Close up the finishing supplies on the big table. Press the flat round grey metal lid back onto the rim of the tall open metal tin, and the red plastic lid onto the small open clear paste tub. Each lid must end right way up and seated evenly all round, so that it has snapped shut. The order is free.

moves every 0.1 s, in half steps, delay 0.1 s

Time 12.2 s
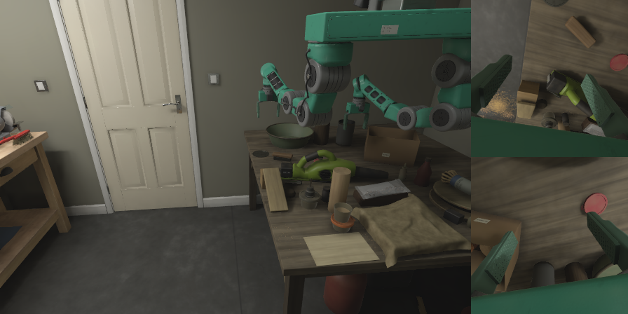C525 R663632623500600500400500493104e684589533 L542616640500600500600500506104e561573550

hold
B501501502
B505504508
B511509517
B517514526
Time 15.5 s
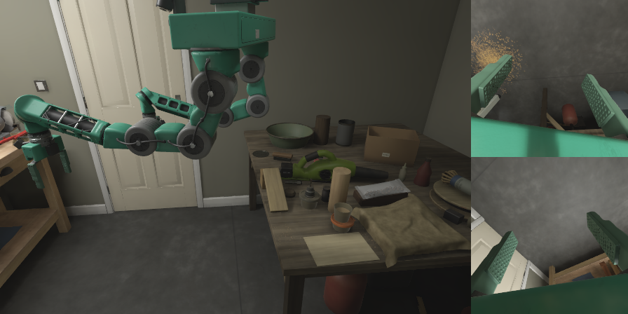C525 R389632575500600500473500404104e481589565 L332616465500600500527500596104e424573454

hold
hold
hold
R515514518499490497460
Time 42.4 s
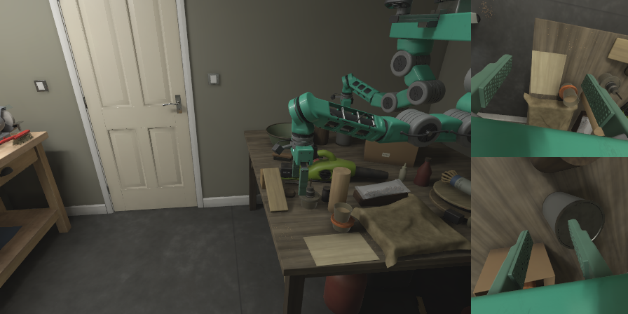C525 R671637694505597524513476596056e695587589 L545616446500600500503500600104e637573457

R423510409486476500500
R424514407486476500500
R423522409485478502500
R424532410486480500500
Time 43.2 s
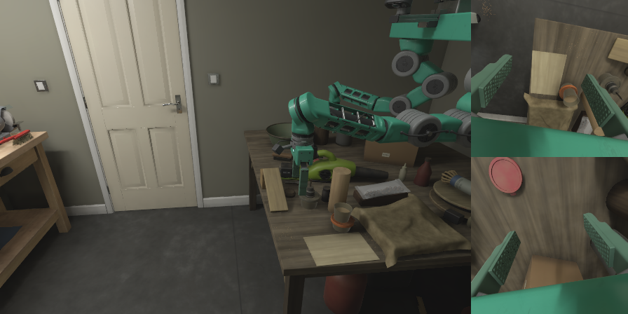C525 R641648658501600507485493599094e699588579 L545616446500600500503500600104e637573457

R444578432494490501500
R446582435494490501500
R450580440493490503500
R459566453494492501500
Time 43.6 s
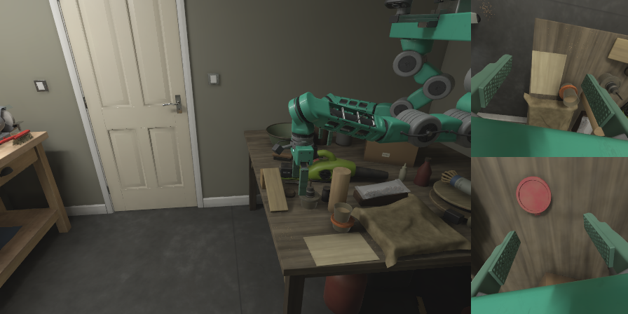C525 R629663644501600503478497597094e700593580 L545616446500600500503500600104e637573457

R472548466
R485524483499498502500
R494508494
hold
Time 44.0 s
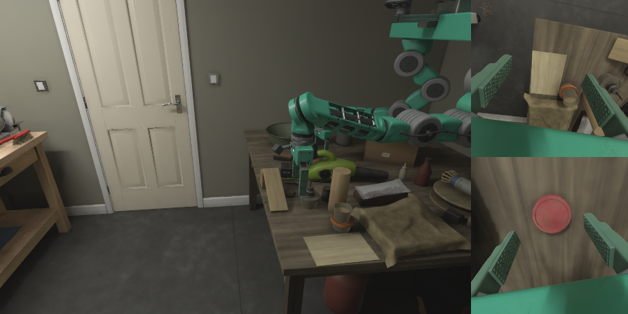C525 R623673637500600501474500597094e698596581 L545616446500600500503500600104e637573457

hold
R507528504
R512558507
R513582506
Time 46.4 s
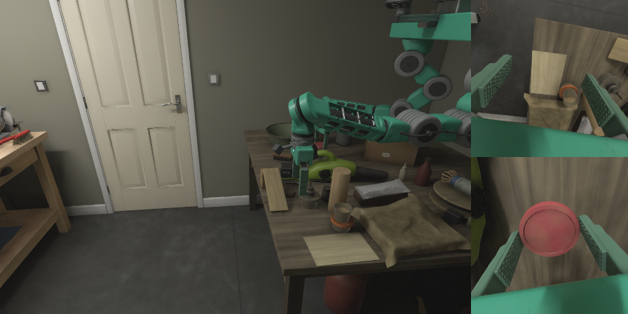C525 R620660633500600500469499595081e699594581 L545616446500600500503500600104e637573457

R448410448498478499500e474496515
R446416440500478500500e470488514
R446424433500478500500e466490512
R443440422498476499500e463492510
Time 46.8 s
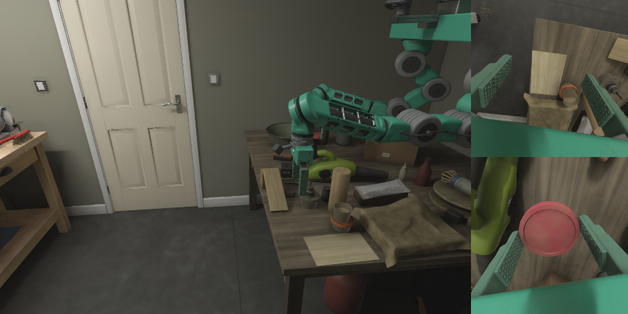C525 R610641622500600501455499589081e695593583 L545616446500600500502500600104e637573457

R443456414498474499500e461490506
R442472404500472500500
R448490399499474502500
R456498394497474501500
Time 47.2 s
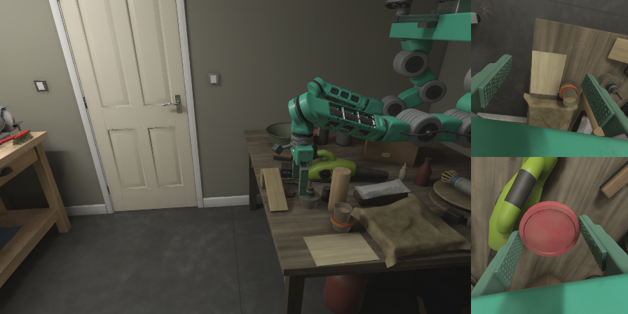C525 R598632605500600501439500580081e687591585 L545616446500600500502500600104e637573457

R459500392497474501500
R467500392500474500500
R472500388500474500500
R480500386499474502500
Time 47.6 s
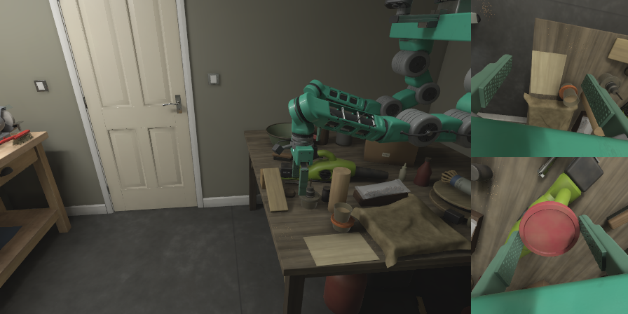C525 R589631583500600501426500567081e681591583 L545616446500600500503500600104e637573458

R484500386497474501500
R493500387497474501500e479492477
R496500386500476500500e481490474
R503500386500476500500e482494472
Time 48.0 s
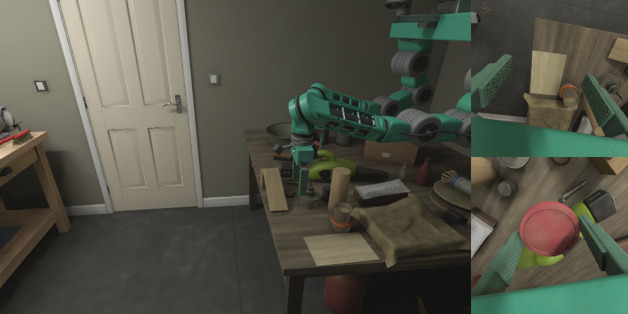C525 R586631559500600500415500552081e676590578 L545616446500600500502500600104e637573457

R509502385499476502500e483498470
R518498386497476501500e488498471
R524500387498476499500e489496469
R527500389498474499500e490494468
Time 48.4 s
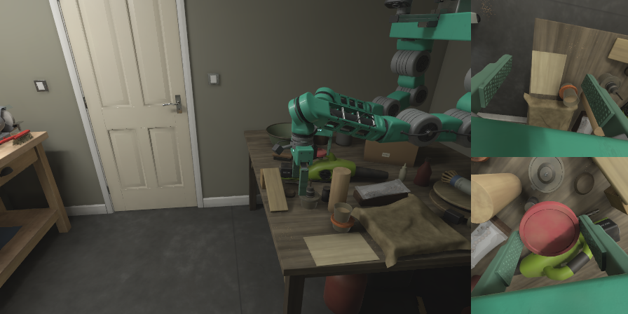C525 R588631536500600501407500537081e673589572 L545616446500600500503500600104e637573458

R532500390499474502500
R537500393499474502500
R543502395500474500500
R544510396498474499500
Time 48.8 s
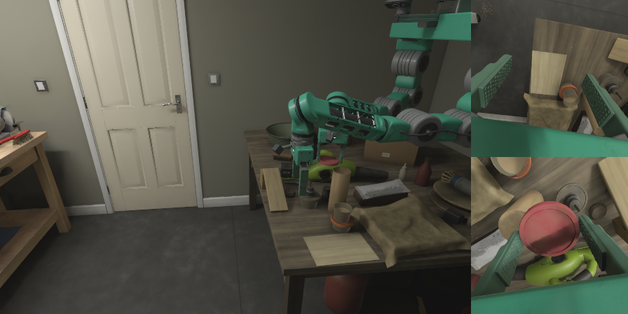C525 R595631511500600501401499517081e671588563 L545616446500600500503500600104e637573457

R544524400498474499500
R538552417
R528574440499494502500
R517578468
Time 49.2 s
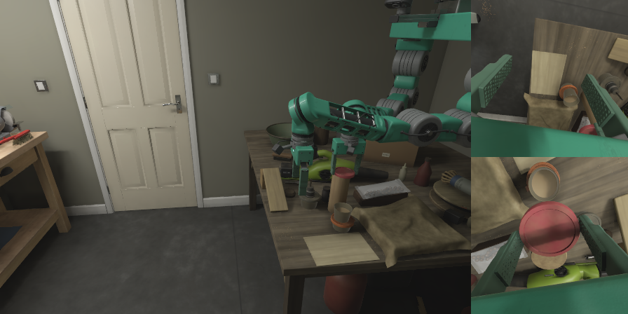C525 R603636493500600501400500503081e670588557 L545616446500600500503500600104e637573457

R506560490
R497532501
R496512502498500499500
R499502502
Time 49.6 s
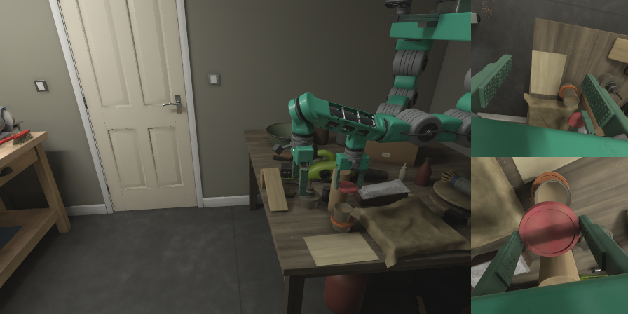C525 R605649489500600500400500502081e671593557 L545616446500600500503500600104e637573457

hold
hold
R495520490510500499500
R491540477519500500500
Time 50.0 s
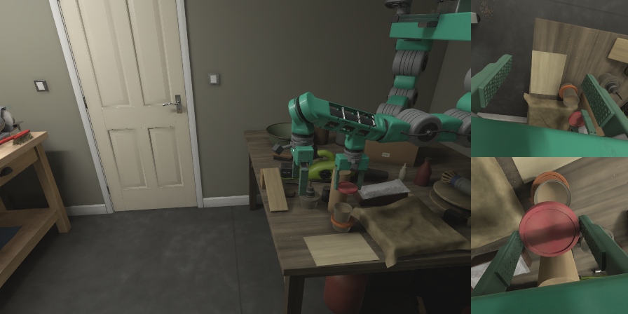C525 R605649489500600500400500502081e671593557 L545616446500600500503500600104e637573457

R487556468526500500500
R488560471523500501500
R491560480516500501500
R496554491
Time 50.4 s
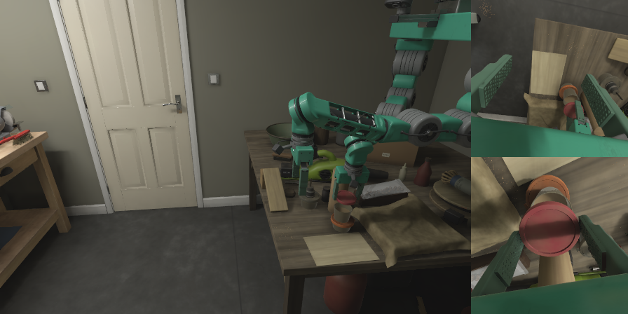C525 R603659484501599516400501502081e664589545 L545616446500600500503500600104e637573457

R499538497
R500522500
R497506501
R500502504
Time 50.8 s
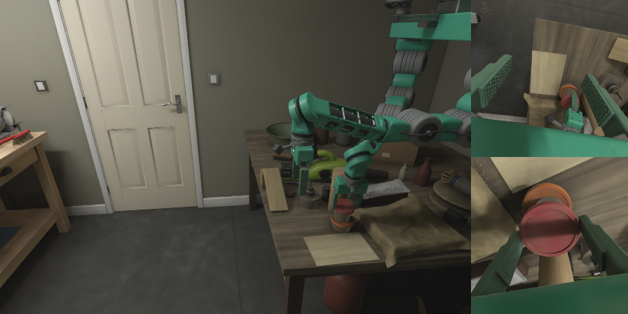C525 R602667483501598518400500502081e663589542 L545616446500600500503500600104e637573458

R501500510
R501502513497500501500
R501502510491500499500
R500506504486500500500
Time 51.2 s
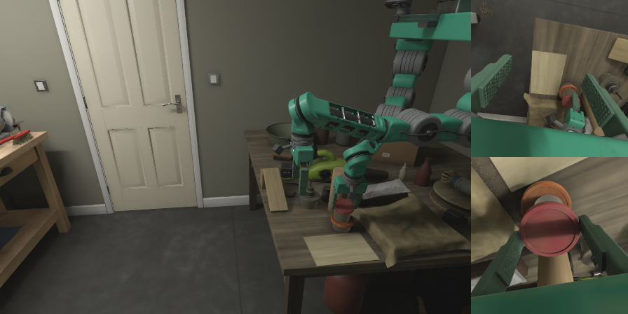C525 R602668484500598517400500502081e663591544 L545616446500600500503500600104e637573457

R500508500480500502500
R501510498478500501500
R500508500484500499500
R498506499488500500500
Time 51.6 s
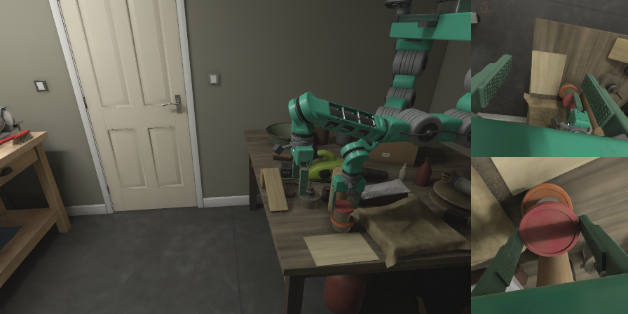C525 R603669485500600505400500502081e667595550 L545616446500600500503500600104e637573457

hold
hold
hold
R500502500
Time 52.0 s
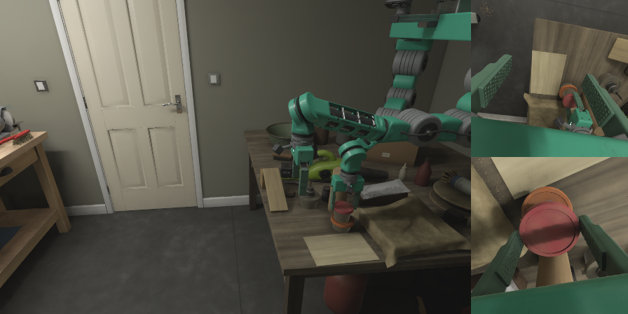C525 R602670485500600500400500502081e668597553 L545616446500600500503500600104e637573457

R502506501
R503512502
R504516505
R506520506
R507524507
R507524507
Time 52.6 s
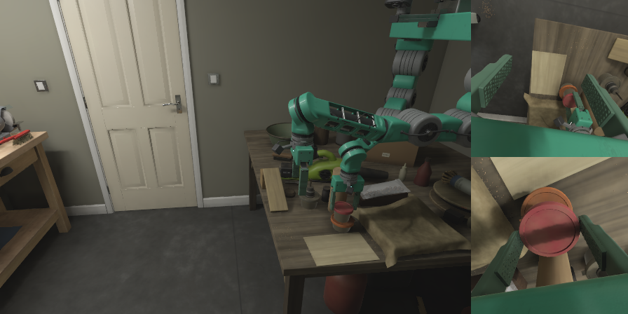C525 R602670485500600499400500502081e668597553 L545616446500600500503500600104e637573457

R509526508
hold
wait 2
R506514506
R504506505501498498519
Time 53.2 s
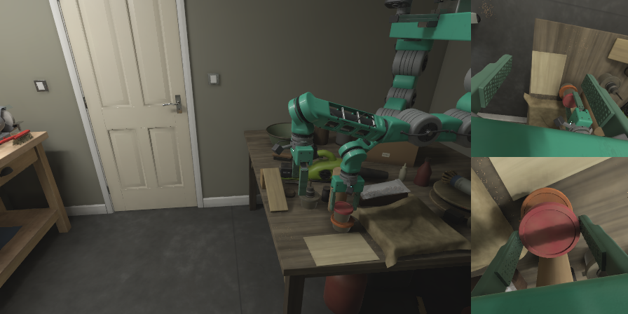C525 R602671485499600499400499503081e668597553 L545616446500600500503500600104e637573457

R503504502
R503504502
R502502501503500499500
R500498500
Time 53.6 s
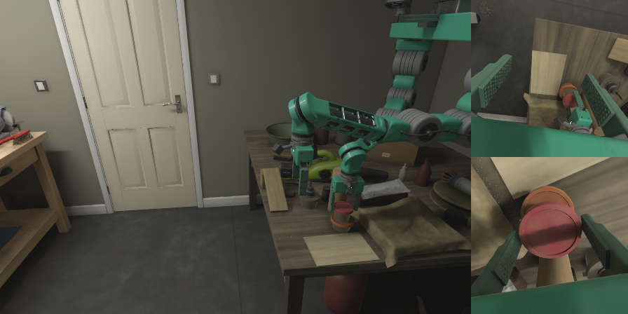C525 R603671485500600500400500502092e668598553 L545616446500600500503500600104e637573457

hold
R500498500
R500482500
R498460499
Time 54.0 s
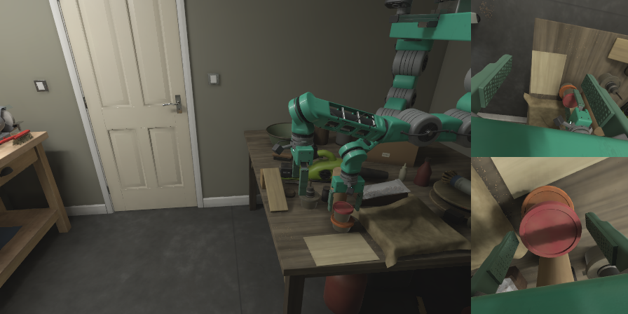C525 R603671485500600500400500502100e668597553 L545616446500600500503500600104e637573457

R499440497
R500428493
R501422487
R501426484
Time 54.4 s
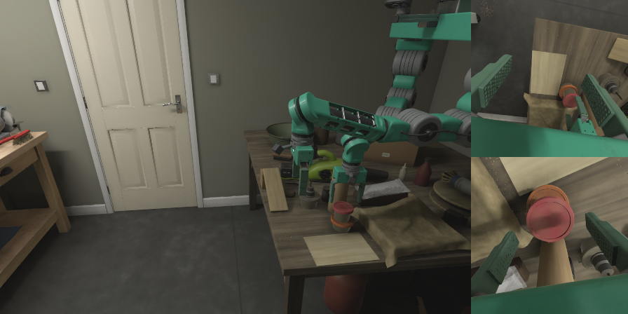C525 R603658484499600500400499502100e668595553 L545616446500600500503500600104e637573457

R500438486
R500454488
R500476493
hold
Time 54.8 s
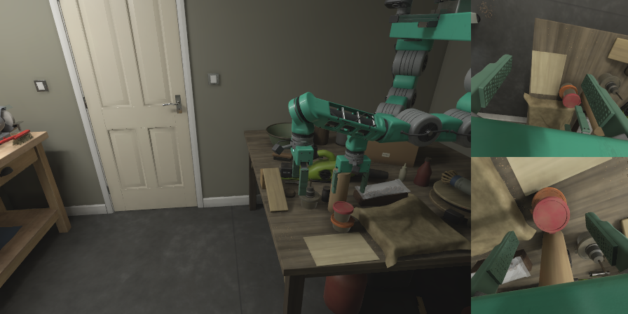C525 R603646481499600500400499502100e667591551 L545616446500600500503500600104e637573457

hold
hold
hold
hold
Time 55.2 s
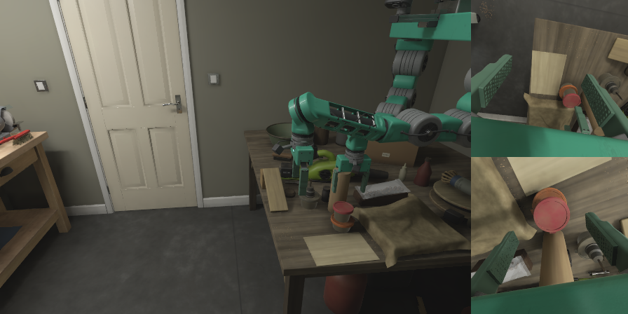C525 R603646481500600500400500502100e667590550 L545616446500600500503500600104e637573457

hold
hold
hold
hold
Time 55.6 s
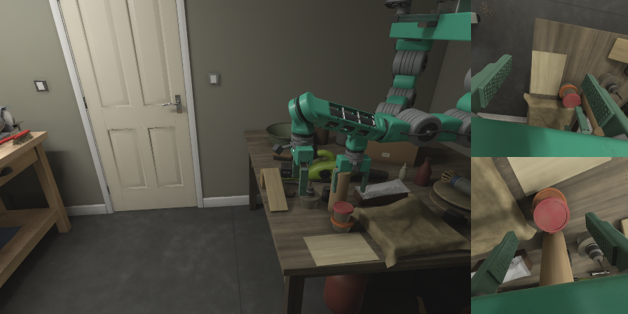C525 R603646481500600500400500502100e667590550 L545616446500600500503500600104e637573457

done
